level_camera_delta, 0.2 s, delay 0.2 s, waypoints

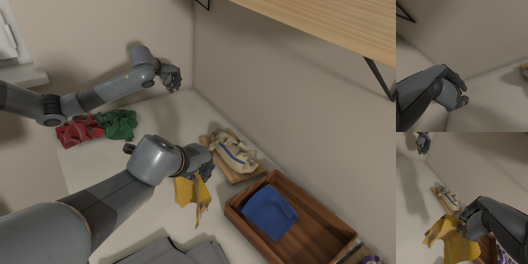R 4 523 459, 11 99 12, 63 -16 76, 0, tips 17 42 121, 24 57 124, 6 58 124, -13 53 121. L -83 561 948, 11 98 16, -57 20 -80, 10, tips 17 -34 123, 25 -60 124, 6 -60 125, -14 -61 121. Camera 740, 2 64 77, 100 -3 0

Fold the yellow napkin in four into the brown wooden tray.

R540495467502513499501t501513495i499492497m500495498r500501500 L500500500500500500501t500500500i500500500m500501499r500500500
